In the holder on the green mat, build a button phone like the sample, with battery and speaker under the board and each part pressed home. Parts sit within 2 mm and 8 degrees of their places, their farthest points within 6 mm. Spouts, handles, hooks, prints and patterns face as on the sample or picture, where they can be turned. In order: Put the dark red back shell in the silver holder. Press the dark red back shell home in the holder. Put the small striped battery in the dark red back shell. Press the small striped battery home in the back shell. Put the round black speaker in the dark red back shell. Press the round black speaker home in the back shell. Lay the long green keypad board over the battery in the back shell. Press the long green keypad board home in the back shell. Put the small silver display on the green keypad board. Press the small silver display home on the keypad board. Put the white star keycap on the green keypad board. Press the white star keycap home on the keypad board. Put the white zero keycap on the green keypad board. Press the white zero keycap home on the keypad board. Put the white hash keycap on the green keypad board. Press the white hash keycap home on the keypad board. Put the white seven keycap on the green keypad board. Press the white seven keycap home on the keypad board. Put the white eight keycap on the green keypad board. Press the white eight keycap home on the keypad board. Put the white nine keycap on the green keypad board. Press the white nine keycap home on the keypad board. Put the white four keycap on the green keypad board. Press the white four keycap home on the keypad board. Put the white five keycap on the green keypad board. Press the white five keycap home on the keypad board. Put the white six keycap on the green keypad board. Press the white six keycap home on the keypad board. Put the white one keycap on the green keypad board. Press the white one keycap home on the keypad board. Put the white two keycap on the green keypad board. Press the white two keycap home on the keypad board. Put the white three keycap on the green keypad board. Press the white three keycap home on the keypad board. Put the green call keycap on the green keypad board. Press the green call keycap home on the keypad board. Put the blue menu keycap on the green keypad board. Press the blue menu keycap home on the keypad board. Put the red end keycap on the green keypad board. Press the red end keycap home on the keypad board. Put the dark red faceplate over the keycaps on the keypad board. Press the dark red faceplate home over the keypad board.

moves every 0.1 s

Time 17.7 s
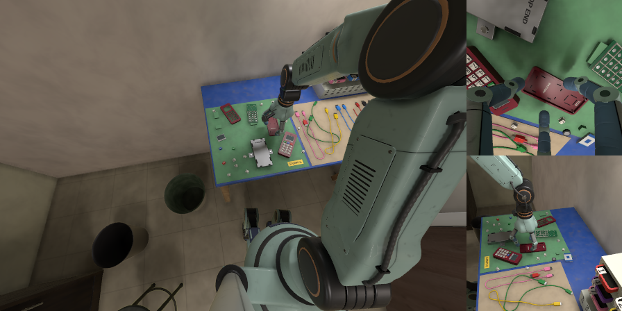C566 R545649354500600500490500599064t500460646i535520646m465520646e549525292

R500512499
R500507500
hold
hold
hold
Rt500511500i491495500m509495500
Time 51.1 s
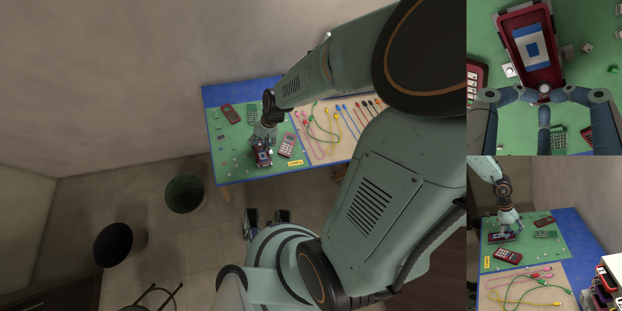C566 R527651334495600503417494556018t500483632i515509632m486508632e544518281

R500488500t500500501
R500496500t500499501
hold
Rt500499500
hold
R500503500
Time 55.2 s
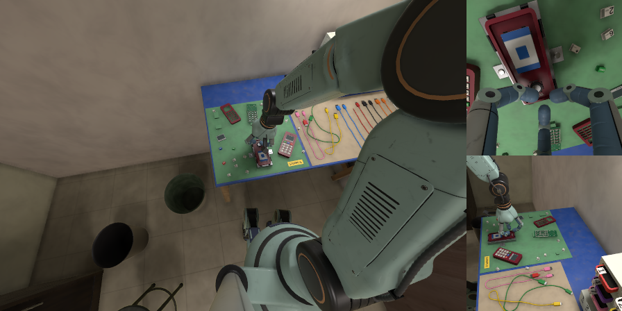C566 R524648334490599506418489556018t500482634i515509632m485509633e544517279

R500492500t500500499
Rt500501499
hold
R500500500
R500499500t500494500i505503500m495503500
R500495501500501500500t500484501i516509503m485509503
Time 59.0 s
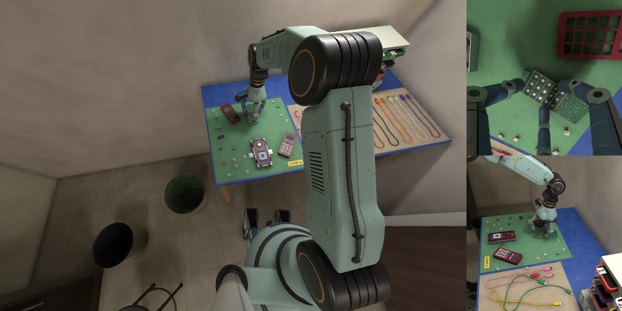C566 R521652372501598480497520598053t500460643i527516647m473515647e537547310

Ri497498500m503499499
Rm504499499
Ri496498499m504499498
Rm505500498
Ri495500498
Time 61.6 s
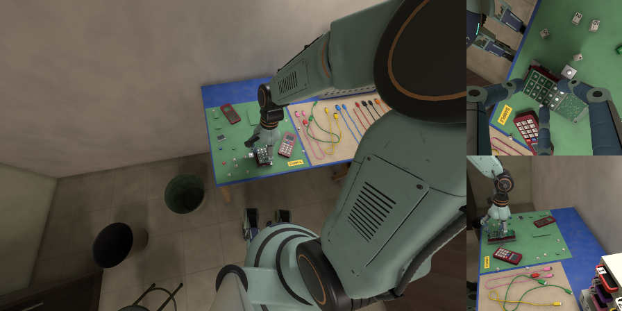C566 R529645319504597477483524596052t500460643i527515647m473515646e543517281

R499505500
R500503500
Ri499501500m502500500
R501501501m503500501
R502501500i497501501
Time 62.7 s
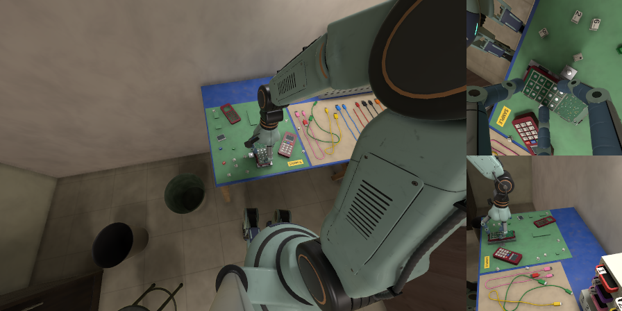C566 R529647319504597476484524596051t500460643i526515647m473515647e543518282

Ri504502499m496503499
Ri506505500m494505500
Ri507506501m492506501
Ri504504501m497502501
Ri499500500m501499500
Ri498498500
hold
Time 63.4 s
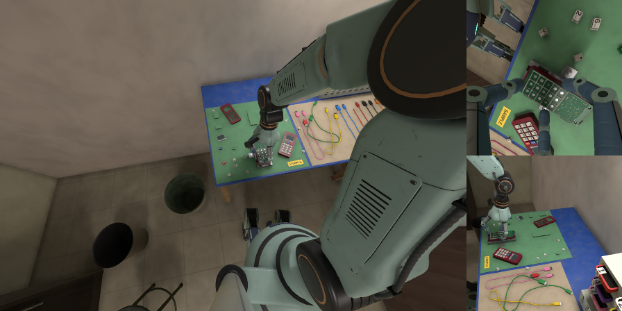C566 R529647319504597476484524596060t500460643i532519647m468518647e543518282

hold
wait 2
R500497500t500505496i496498486m504498486
R500494500t500511490
R500493500t500511491i497498489m504498490
R500494501501500500500t500507494i494496496m506496497
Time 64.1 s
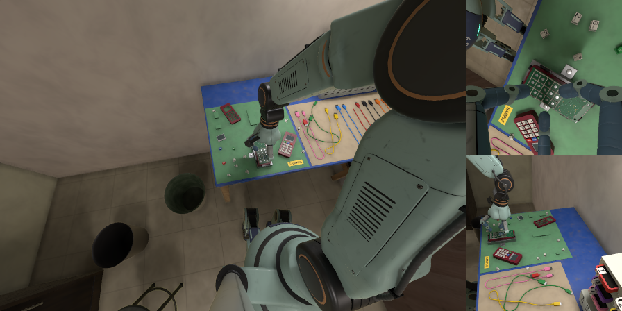C566 R529645319504597476484524596045t500470635i526516634m474516634e543517280

R499499503507500501500i497498499m504497499
R499505506513500502500t500502499i496497499m504497499
R499508507515500502500t500497502m503499499
R499508507515500502500t500502499i490494496m510495496
R499509505509500502500t500504498i497498498m503498498
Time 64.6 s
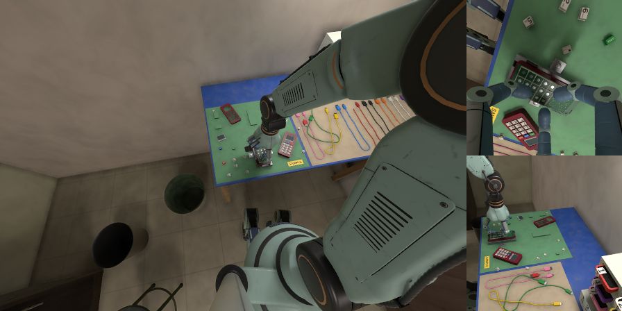C566 R528647323501600497483503599032t500472634i520511632m481511632e544514276

R499509502t500509495i493497496m506496496
R500509500501500500500t500502500i504503502m496502502
R500509500
R500510500m495503503
R500512500t500498502
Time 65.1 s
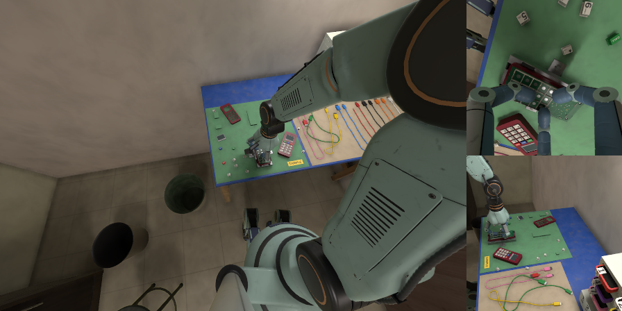C566 R528651323500600500483500599026t500478630i518510630m483510630e543516278

R500514500i504502504m495503504
R500514500t500497504i505503505m494504505
R500514500m494504506
Rt500496505i506503506m493505506
Rt500496506i507504507m492505507
Rt500495507i508504508m491506508
R500513500t500488507i514508508m485509508
R500505500t500486507i516509508m483510508
R500496501t500484507i518510508m481511508
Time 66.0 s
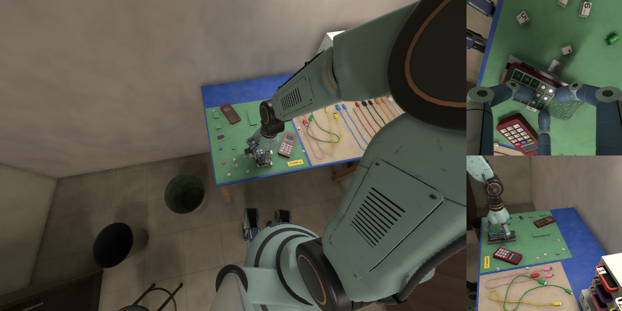C566 R528651323500600500483500599039t500473633i524514633m475514633e543516278

R496492501500504500500t500485505i516509506m484510506
R489491504500509500500i504502500m497502500
R475494511500521500500t500500499i494497497m506496497
R462499518500532500500t500507497i492495496m509495496
R453504521500539500500t500508496
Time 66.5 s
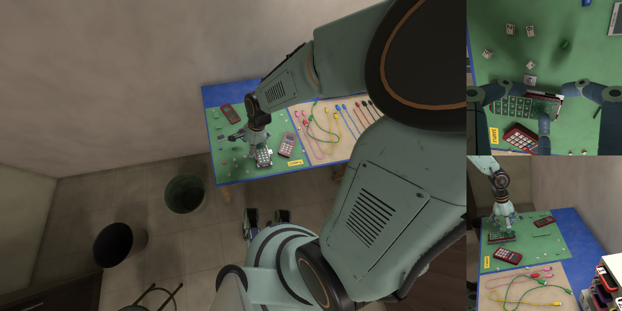C566 R517648328501600500513500599053t500465635i529517634m470517634e540517279

R450506522500542500500
R449506523500544500500
R450506523500543500500t500501499
R455506520500539501500
R463506516500532501500
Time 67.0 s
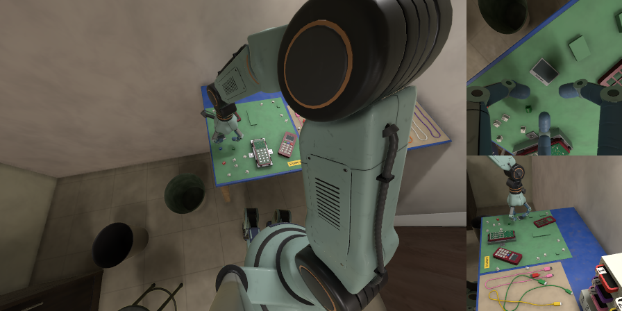C566 R489652340501600499582500557045t500470632i527515633m473516633e526527289

R477507510500521501500t500500501
R488508506500511501500
R495505503
R498501501501501500500
hold
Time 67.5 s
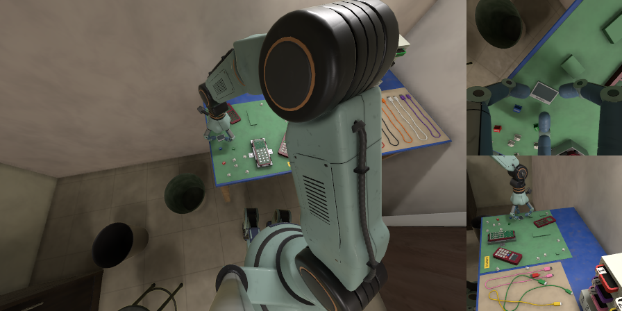C566 R484654343501600499590500543045t500470633i527515633m473516633e522532293

hold
R501504500
R501509500501500500500
R500509500
R500506499
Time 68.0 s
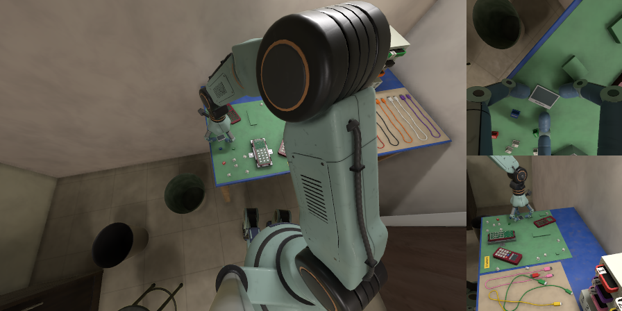C566 R484657343501600500590499543045t500470633i527515633m473516633e521533293

R500503500
R500501500
hold
hold
Rt500512500i489494500m511494500
hold
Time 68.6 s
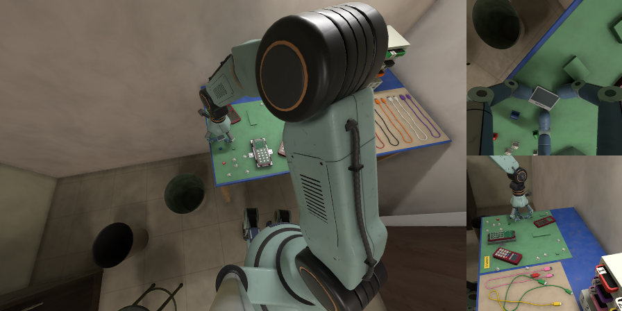C566 R484658343501600500590499543033t500476633i522512633m478513633e521533294

Rt500501499i498499499m501499499
Rt500501498i496498497m503498497
Rt500503497i494497495m506496495
Rt500505498i493497496m507496496
Rt500504498i493497496
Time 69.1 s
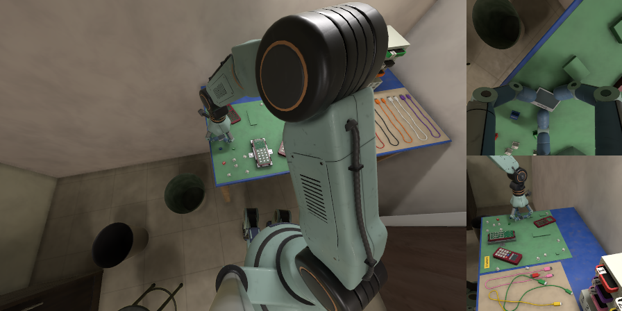C566 R484657343501600500590499543030t500479631i521511632m478511632e521533294

Rm508498496
hold
hold
R505494498500501500500i492498496
R514488496500503500500
R532486491500506500500
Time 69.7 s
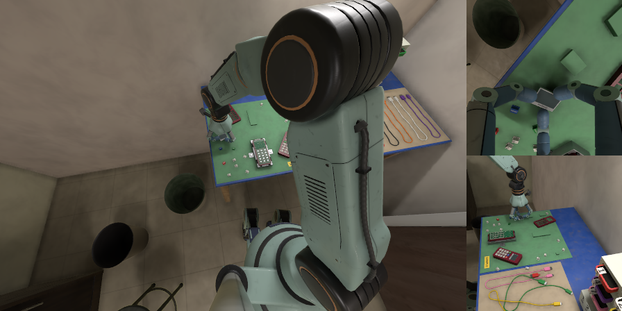C566 R485656342501600500591499542029t500480631i521511632m478511632e523531292

R550486486500508500500m509499496
R561486483500510500500
R563488482500511500500
R557491483500510500500t500501500
R548494486500508499500i492499496
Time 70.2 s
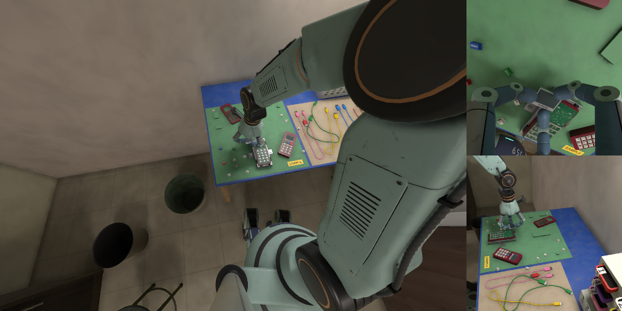C566 R517648333499600501597501525029t500480631i521511632m479511632e539518282

R532498491499505499500
R518502495499503499500
R507503498m509499496
Ri491499496
hold
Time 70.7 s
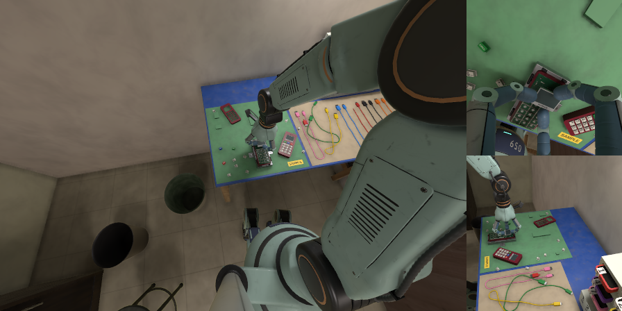C566 R526648330500600500598500519029t500480631i521511632m479511632e543517280

Rm510500495
R500501500
R498504500499500498500
R497507500499500496500i491499496m509500496
R497506500t500499500
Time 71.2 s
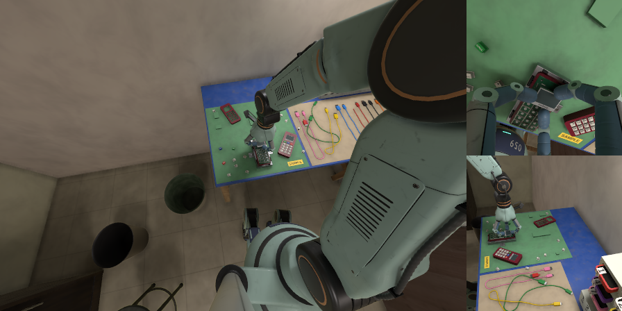C566 R526650330502600499598498519029t500480631i521511633m479511632e541518281

R499504500500500499500
R501503500t500502499i493497496m507496496
R500503500
hold
Rm507498497
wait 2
Rt500501500i496499499m504499499
R500501500t500499500i499500500m501500500
Rt500498500i502501500m498501500
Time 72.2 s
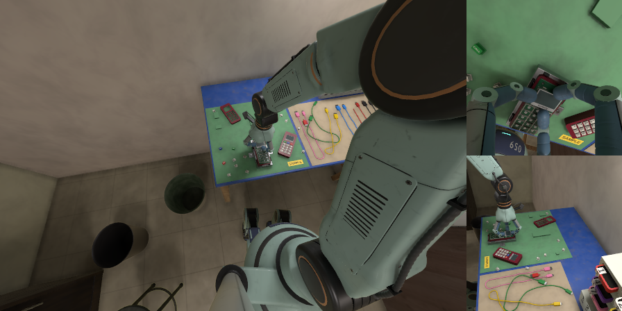C566 R525651330504600499598496519029t500480631i521510632m478511632e541519282

Rt500495501i504502500m496502500
R500498500t500496500
R500495500t500497500m496502501
R500496500t500497500i501501500m499501501
Rt500497501i500502501
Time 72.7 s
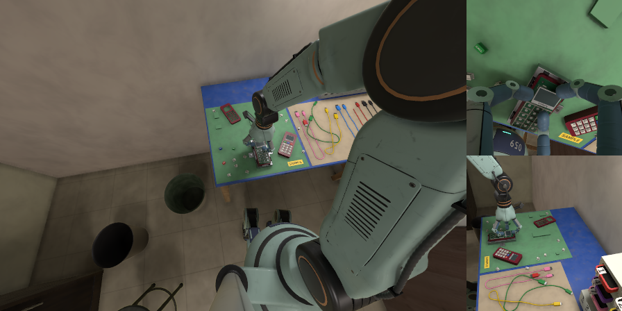C566 R525650330504600499598496519038t500475631i525512632m475513632e541518281

Rt500497501i500502500m500501500
hold
R500499500t500506500i495498500m505498500
R501495500t500512500i490495500m510495500
R501491500500500501500t500511500i490495500m510495500
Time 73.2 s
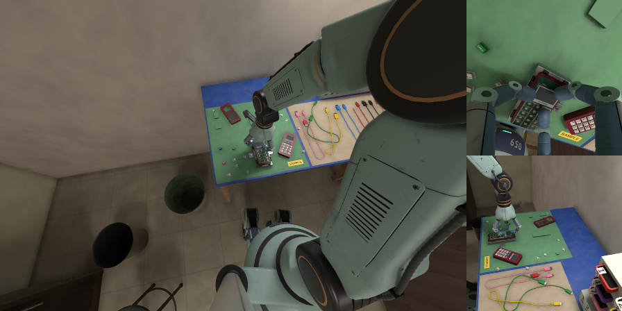C566 R525648330504600499598496519026t500480632i519511633m481511633e541518281

R501493500t500509500i491495500m509495500
R501498500501501501500t500500498i496498497m504498497
R501500500501500502500t500499500i497498500m503498500
R502500500t500499500i497498499m503498499
R502500500500500501500t500506497i491495495m509495495
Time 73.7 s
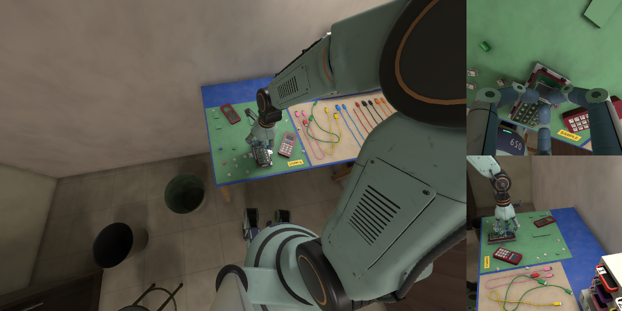C566 R526647331501600500598499519012t500484632i511506631m488506631e543516279

R501501501500500501500t500501500i499499500m501500500
R500505500500500501500t500505498i494497497m506497497
R500508500t500500503i504502504m496502504
R500509500t500501500i499500500m501499500
R500509500t500498502i504503503m496502503
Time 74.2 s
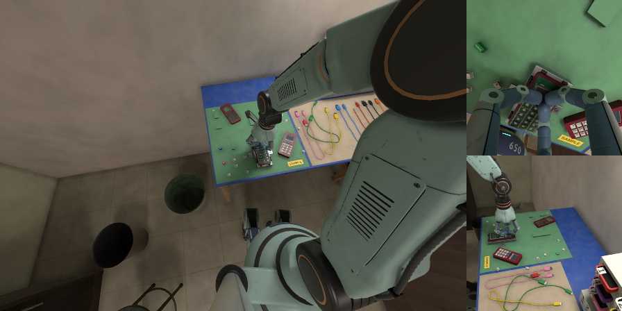C566 R526651331500600500598500519005t500488631i508505631m491505631e542518281

R500511500t500499501
R500515500
R500518500t500498503i504502503m496502503
R501518500t500497503
Rt500499502i500499502m500500502
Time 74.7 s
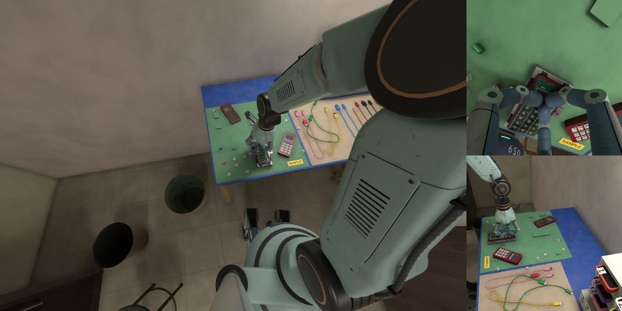C566 R526652331500600501598500519006t500488628i509506628m491505628e542518283

R501517500t500502501i497497500m503498500
Rt500505500i493495498m507496498
Rt500507500i492495497m509495497
Rt500504501
R501513499m506498499
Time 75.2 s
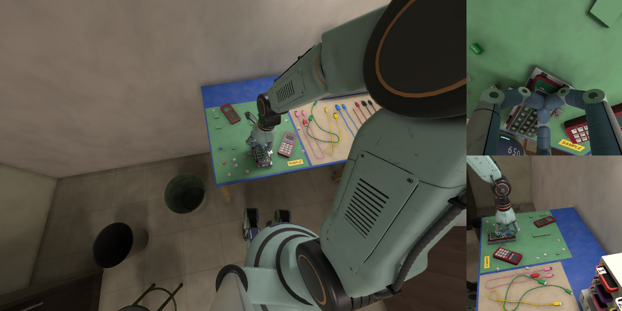C566 R526652331500600501598500519000t500491626i507504626m493503626e542519283

R501503499t500500503i497498501m502500501
R500493499t500494505i505502504m495504505
R497488498500498500500t500490505i510505505m490507505
R492487494500495500500t500490504i510506504m490507505
R480493485500488500500m493504503
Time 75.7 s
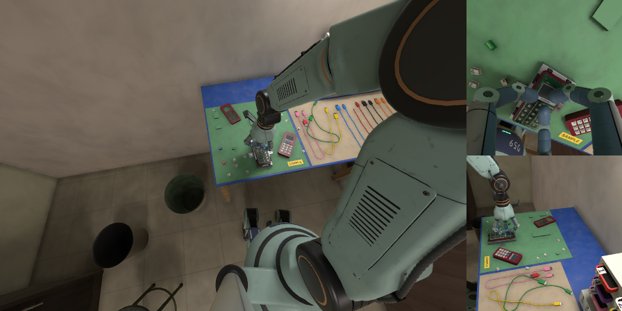C566 R523648329500600500597500525020t500481633i515509632m485509632e542516279

R469500478500481500500i503502501
R467506477500480500500
R472511481500483500500
R484513489499489500500
R494512496
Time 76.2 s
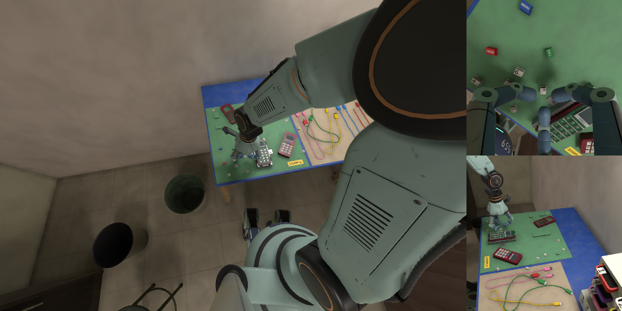C566 R510652319501600500586499552024t500480633i517510632m483510633e537517278

R499508499500499501500
R500503500500499501500
hold
hold
R500504500t500506500i496497500m505498500
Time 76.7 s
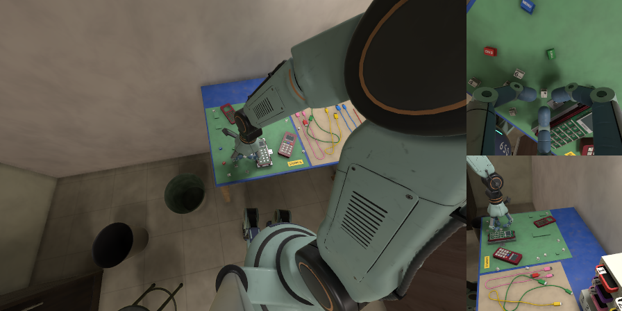C566 R510654319500600500585500552024t500480633i517510632m483510633e536518279

R500509500
R500508500t500506500i496497500m505497500
R500505500t500505500i496498500m505497500
Rt500504500i496498500m505497500
Rt500505500i496498500m505497500
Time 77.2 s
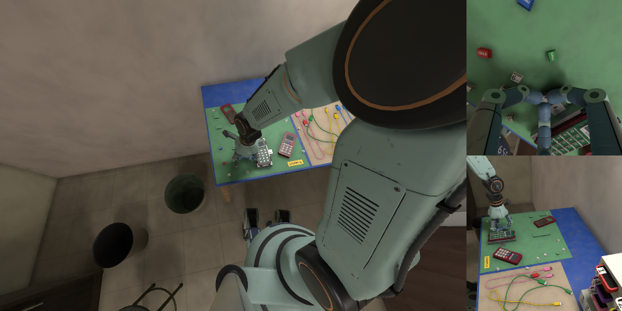C566 R510656319500600500585500552007t500489633i511506633m490506633e535519281

Rt500505500i496498500m505497500
Rt500502498i497498498m502499498
Rt500502497i497498497m503498497
hold
hold
Rm502499498
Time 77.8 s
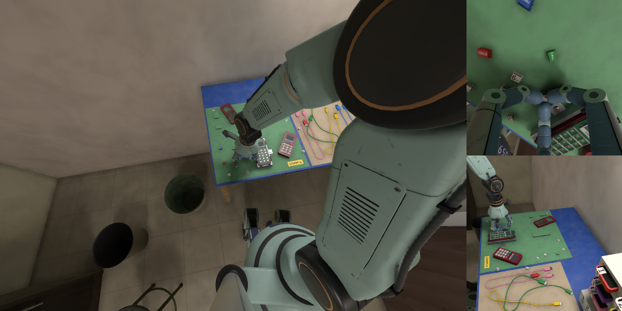C566 R510656319500600500585500552007t500489633i511506633m491505633e535519281

R500497500t500504496i494497495m504497496
R500491500499498500500t500505496i493496494m506497496
R505485498497491499500
R514482494494482498500
R521484490492474497500
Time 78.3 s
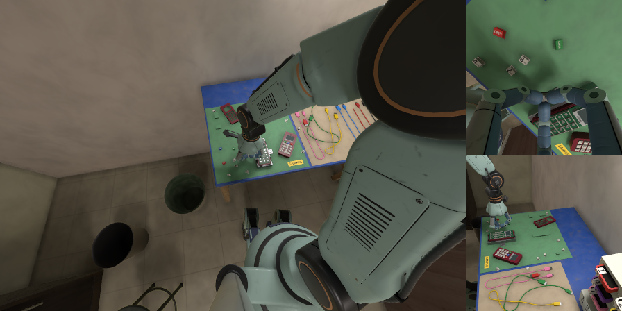C566 R514650317503600494574502567007t500489633i511506633m491505633e537516278

R525488488490468495500
R525492488491469494500
R521495490493474494500
R516499492495481495500
R509503495497488497500
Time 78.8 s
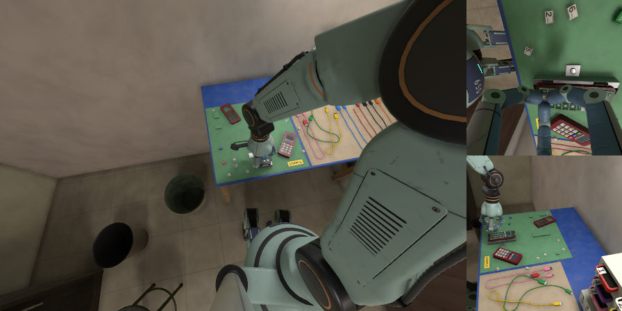C566 R526647312516598486536508593007t500489633i511506633m491505633e540515276

R504504498498495498500
R501503499
hold
R500500500
hold
R500501500
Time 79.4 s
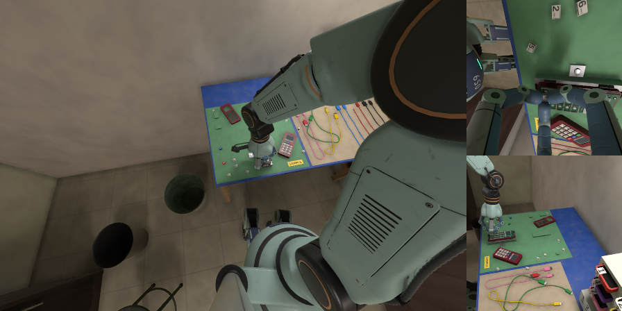C566 R526648311518597485534509594007t500489633i511506633m491505633e539516277

R501504500
R500505500500499500500
R498502501
R498500501501500501500
R500500501503500504500
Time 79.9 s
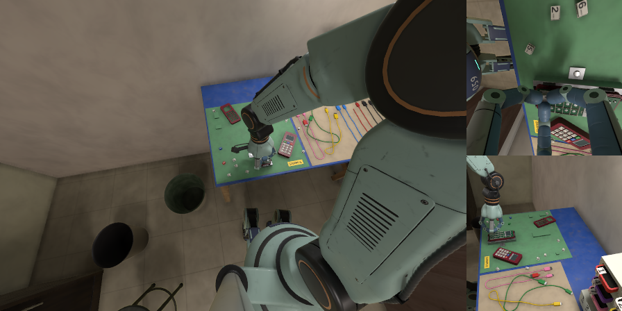C566 R526649311517598486533508594007t500489633i511506633m491505633e539516277

R500500501504500504500
R500500501
hold
hold
Rt500503498i496498497m503499498
Rt500501500i499500500m501500500
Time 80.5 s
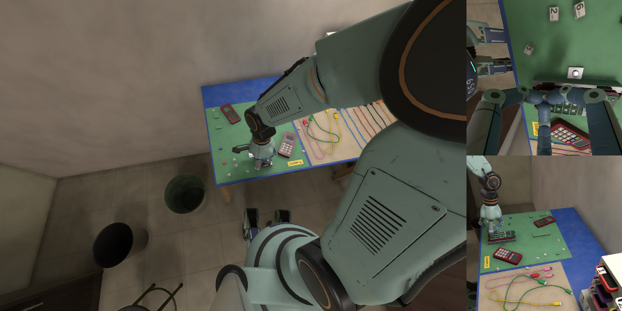C566 R526649312514598489532506594007t500488633i511506632m491505633e540515276

Rt500498500i502501500m498501500
R500500500t500495500i504502500m496502500
Rt500495500m495502500
Rm496502500
R500500500500500501500
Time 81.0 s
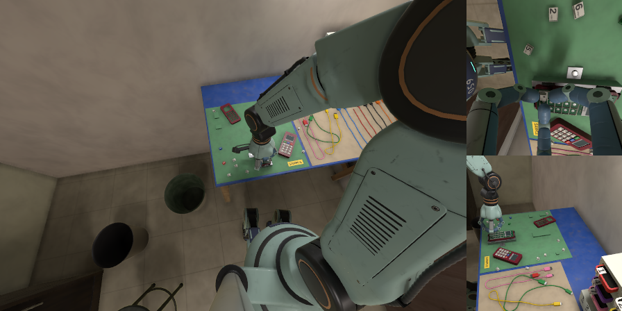C566 R526649312514598489533506594016t500483633i514508632m487508633e540515276

hold
R500499499502500502500
R500497499505500505500
R497496498507500508500
R493498495507500509500
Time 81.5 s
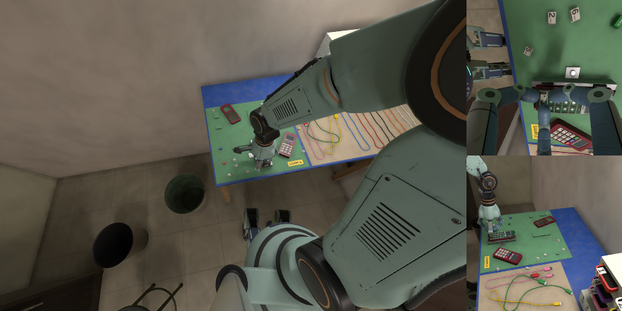C566 R525648311507600495532503595017t500483633i515508632m486508633e542513272

R491501495506500507500
R494504498
R498507500
R500510501
R500510500
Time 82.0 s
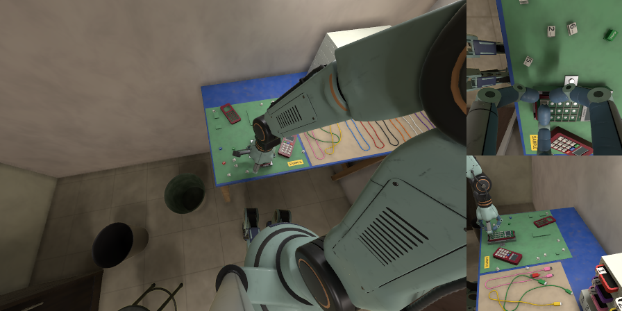C566 R523650310501600500532500595015t500483633i515508632m488507629e542512271

Rm497502504
Rm494503507
Rm493504508
Rm491505509
R500500500t500497499i503502500m487508510
R500492500m485509511
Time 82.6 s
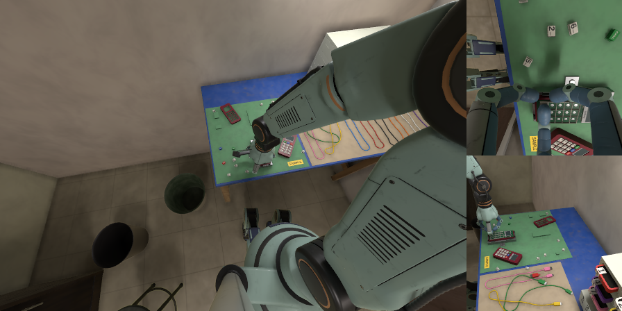C566 R523650310501600500532499595016t500482633i515508632m488507629e542512271

R500487502500499501500m486508510
R501487507500497501500t500499500m490505505
R503491520500493500500m502499498
R505496539500486500500m507496495
R507501554499480500500
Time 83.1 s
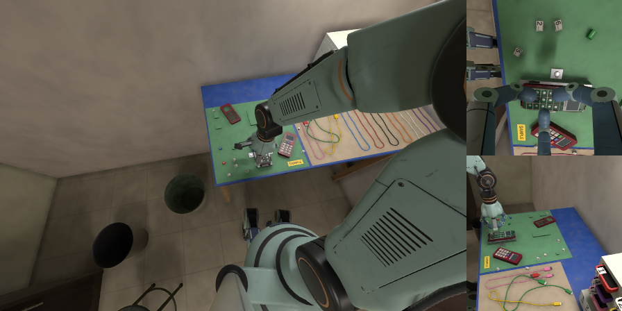C566 R524645320500600500521500598027t500480632i518510633m478512635e544512272

R508504561500477500500
R508506563500476500500m502499499
R508506563501475499500
R508506565501475499500
R509506565501476500500
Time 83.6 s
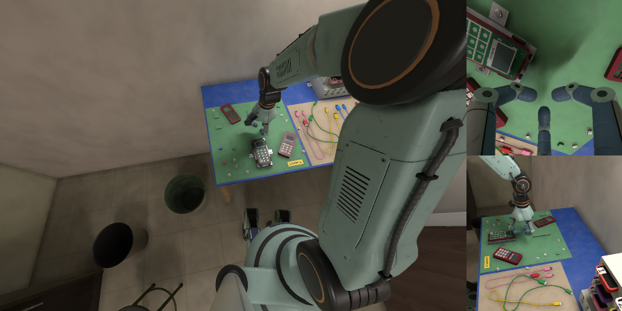C566 R528648350500600499480501598024t500480632i518510633m482510633e542526292

R509506564501475500500
R508505562501476500500
R507505558501478500500
R506506550501481500500
R504507536501486500500
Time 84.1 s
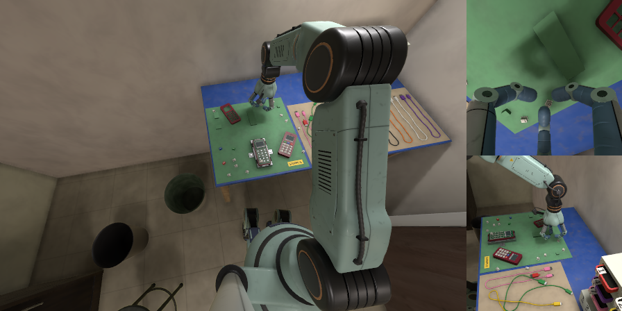C566 R532651383500600499441501581024t500480632i518510633m482510633e543546311

R503507521501492500500
R501505510502496500500
hold
hold
hold
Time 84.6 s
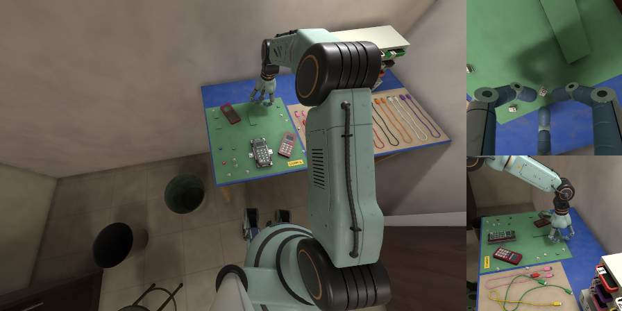C566 R533654392500600500432500573024t500480632i518510633m482510633e543552314

R500505500t500504500i496498500m505497499
R500509500500499500500
R500509500t500504500i496498500m505497500
R500505500t500504500i496498500m504498500
R500502500t500504500i496498500m504498500
